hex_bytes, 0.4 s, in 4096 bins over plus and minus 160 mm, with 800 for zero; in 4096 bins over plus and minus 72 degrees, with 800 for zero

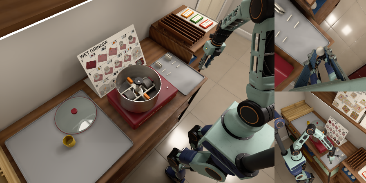R 461 790 721, 0 100 0, 97 0 24, 31. Base. Camera 926, 3 84 54, 100 -4 0

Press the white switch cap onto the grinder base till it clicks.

7FE8087EE800800800DB1800800800
